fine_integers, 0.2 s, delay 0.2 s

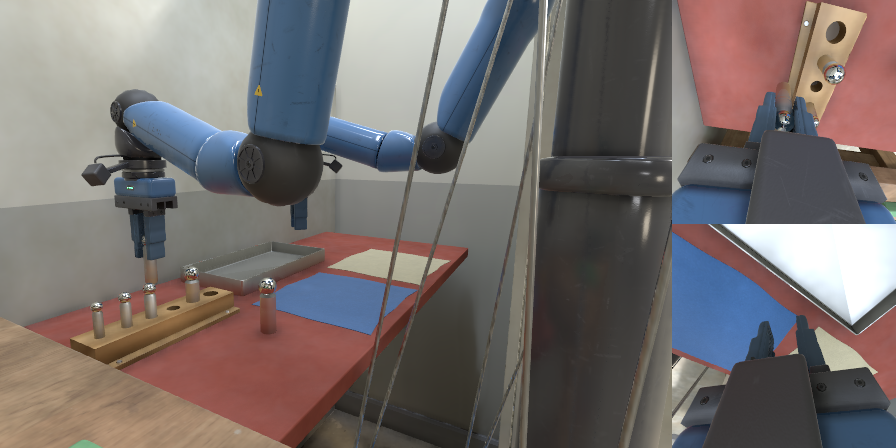R 501 -15 932, 0 0 -100, 94 -35 0, 29. L 441 319 926, 0 0 -100, -92 -40 0, 21. Base. Camera -253 458 1082, 78 -60 -17, -61 -79 1
50085,-1509,93202,25814,17902,-47,2923,44117,31867,92556,26249,-17253,21,2126,0,0,0

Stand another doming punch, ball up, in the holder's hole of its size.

50068,-1514,93217,25811,17899,-34,2923,39122,30060,93025,26324,-17292,150,1172,3,-6,-5
